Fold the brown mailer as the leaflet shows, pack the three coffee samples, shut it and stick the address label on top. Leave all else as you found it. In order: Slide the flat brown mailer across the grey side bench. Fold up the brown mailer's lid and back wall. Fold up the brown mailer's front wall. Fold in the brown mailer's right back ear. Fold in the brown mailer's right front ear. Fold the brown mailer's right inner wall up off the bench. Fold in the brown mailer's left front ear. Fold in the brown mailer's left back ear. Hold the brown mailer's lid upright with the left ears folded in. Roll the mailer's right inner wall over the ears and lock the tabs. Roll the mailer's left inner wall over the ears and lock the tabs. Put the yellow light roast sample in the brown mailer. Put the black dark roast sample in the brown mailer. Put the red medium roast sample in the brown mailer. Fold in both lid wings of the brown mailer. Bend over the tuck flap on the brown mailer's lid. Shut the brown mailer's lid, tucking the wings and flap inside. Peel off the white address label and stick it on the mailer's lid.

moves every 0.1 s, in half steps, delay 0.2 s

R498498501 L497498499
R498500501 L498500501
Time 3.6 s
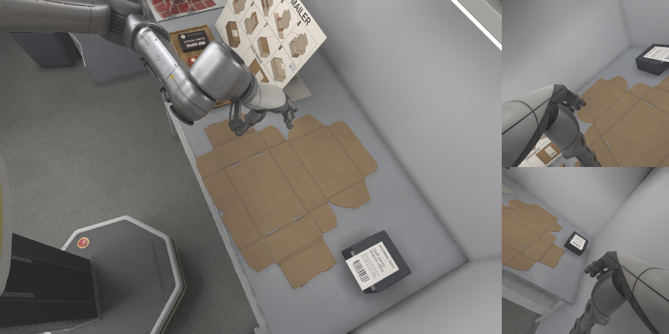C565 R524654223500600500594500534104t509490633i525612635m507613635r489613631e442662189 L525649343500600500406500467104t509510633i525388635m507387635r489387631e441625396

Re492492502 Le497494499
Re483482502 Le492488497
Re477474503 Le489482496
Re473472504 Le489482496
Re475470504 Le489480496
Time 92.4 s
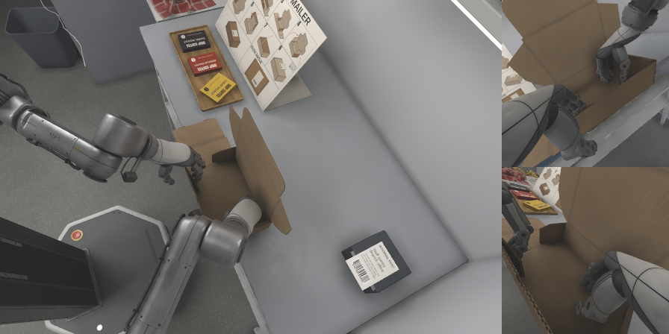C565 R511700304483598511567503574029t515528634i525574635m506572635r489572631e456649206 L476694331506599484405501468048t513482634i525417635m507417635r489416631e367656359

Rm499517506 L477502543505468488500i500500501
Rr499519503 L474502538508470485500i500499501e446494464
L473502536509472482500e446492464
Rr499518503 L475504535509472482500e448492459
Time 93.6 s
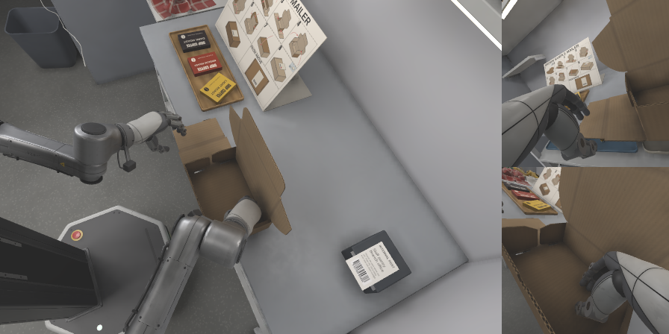C565 R511700304483598511567503574029t515528634i525574635m506573635r489575631e456649206 L464694359538591519447538424048t513482634i525417636m507417635r489416631e346652343

L487504538518476487500e509502513
Rr499516503 L488506535516478487500
Rm500517506 L493504521510486493500
L501502506504494498500
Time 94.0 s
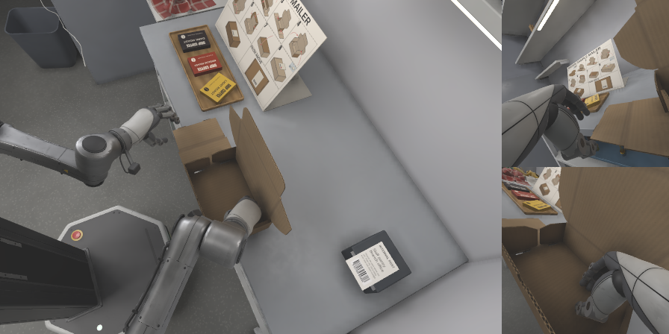C565 R511700304483598511567503574029t515528634i525574635m506573635r489575631e456649206 L460694367542583538466553422048t513482634i525417636m507417635r489416631e347653345

hold
hold
Rr499515503 L504502503
hold
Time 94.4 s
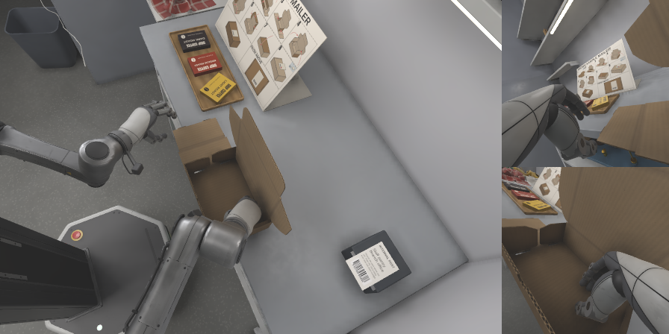C565 R511700304483598512567503574029t515528634i525574635m506573635r489575631e456649206 L459694369542580542472556422048t513482634i525417636m507417635r489416631e347653345

L504502504
L507504505
hold
Rm500518506
Rr499514503
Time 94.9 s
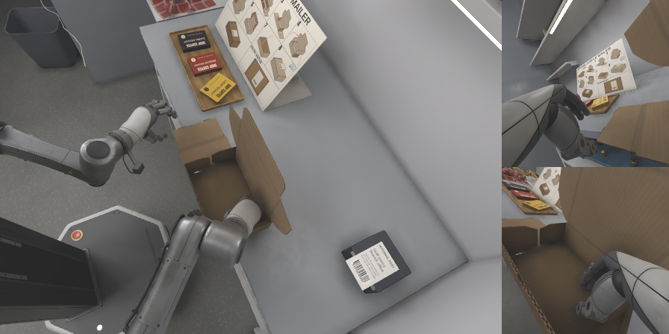C565 R511700304483598512567503574029t515528634i525574635m506573635r489575631e456649206 L460694370542580542471556422048t513482634i525417636m507417635r489416631e348653345

hold
L505504502
Rm501518506 L502530504508494498500
L502560508520486495500
L526550516517488494500
Rr499513503 L555518524
L548484521495498503500e534508510
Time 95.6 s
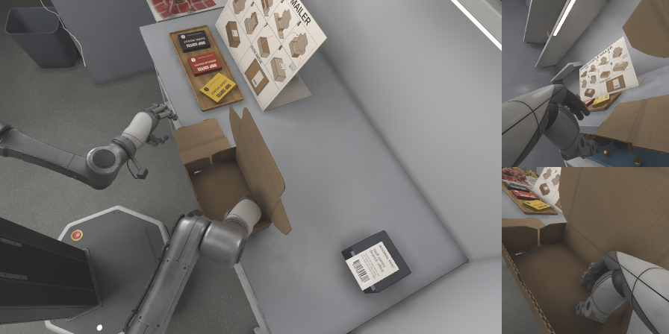C565 R511700304483598511567503574029t515528634i525574635m507573635r489575631e456649206 L459700371541576550477562425048t513482634i525417636m507417635r489416631e352654344

L527458509487498504500e509502518
Rm500519506 L512442501482498504500e499498530
Rr498513504 L509440500482498504500t500499500e503498528
L515456504478494504500t500498500e511502517
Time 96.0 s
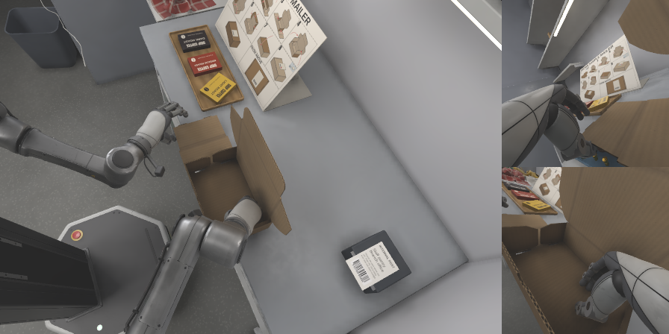C565 R511700304483598512567503574029t515528634i525574635m507573635r489575631e456649206 L468698374540576551479561424049t513482634i525417636m507417635r489416631e360656347

L521472505471492505500e522504513
Rr498512503 L523480506467492505500t500497500e528502520
Rr498511503 L525482505464494504500e531502522
L523482506464494504500t501497500e535502525
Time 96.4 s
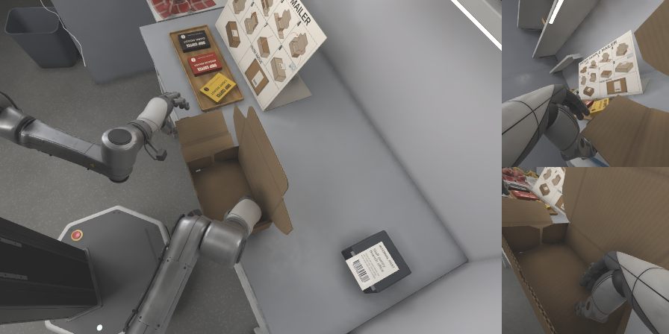C565 R511700304484598512567502574030t515528634i525574635m506574636r489576632e456649206 L470689374536585538480546414050t513483634i525417636m507417635r489416631e362656352

Rm500516505r499510502 L523482506464492504500e538500526
Rm500515505r499509502 L523482506465492506500t500497500e539500516
Rm500513505r499508502 L523482506465492506500e540500513
Rr499507502 L524482504464492504500e542500521
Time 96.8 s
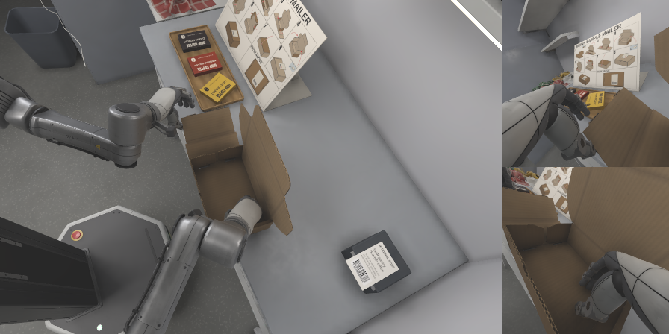C565 R511700305484598512567502574031t515528634i525574635m506577636r488577632e456649206 L474685374532594513484518403049t513482634i525417636m507417635r489416631e370656358

Rm500511504r499506501 L524480499466494504500e541500515
Rm500509504r499505501 L523474488473494504500e541498511
Rm500508504r499504501 L525468474481496503500e544496512
Rm500506504r499502501 L525470465485496501500e543498501
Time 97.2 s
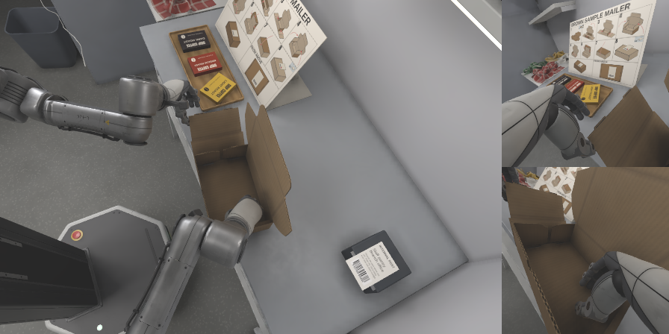C565 R511700305484598512567502574032t515528634i525574635m507579636r488578633e456649206 L478682374529595492488496401048t513481634i525417636m507417635r489416631e376656361

Rm500505504r499501501 L523476462483496502500e540502482
Rm500504504r499500501 L525480461483496502500e539502471
Rm500503504 L526484458480494501500e539502467
Rm500502504r499499500 L525490456480494501500e534500465
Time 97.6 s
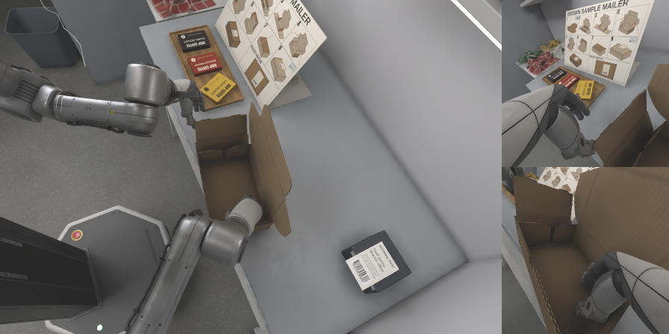C565 R512700305484598513567501574032t515528634i525574635m507579636r488578632e456649206 L483676367529594481491483402047t513481634i525417636m507417635r489416631e385656360

Rm500501504 L522496455480496501500t500501500e529500463
Rm500501504r500499500 L522502455478494500500e524500463
Rm500501504r500499500 L521508458475492499500t500502501e520500477
Rm500500504r500498500 L520514463472492498500t500503501e513498496
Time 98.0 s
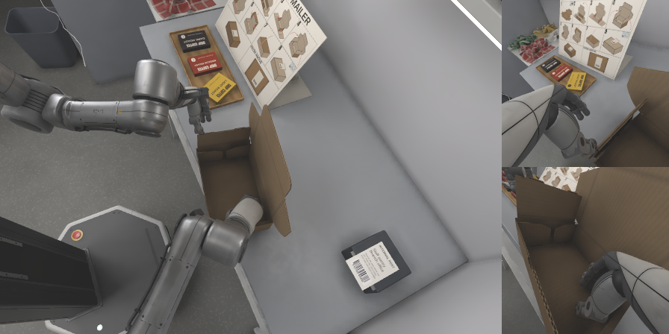C565 R512700305484598513567501574031t515528634i525574635m507577636r488577632e457649206 L489673356530589466495466406046t514479634i525417636m507417635r489416631e393656351

Rm499499504 L520522468468492498500e507498505
Rr500498500 L519532470465492497500t499505500e500500509
Rm499498503r500498500 L518538473465492497500e493500513
Rr500498499 L513544482465490497500t499504500e487500520
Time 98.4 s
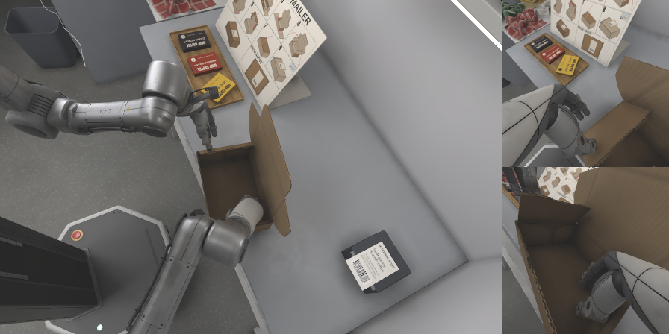C565 R512700306484598513567501574031t515528634i525574635m507577636r488576632e457649206 L493677347533579449500446416046t514479635i525417636m507417635r489416631e395656351

Rm499498503r500498499 L512548492470490497500e485500528
Rm499498503 L511536490490494498500e493498530
Rm500500504 L508516485518498500500m500505500e505494533
L504506478532500502500t501496499e516492532
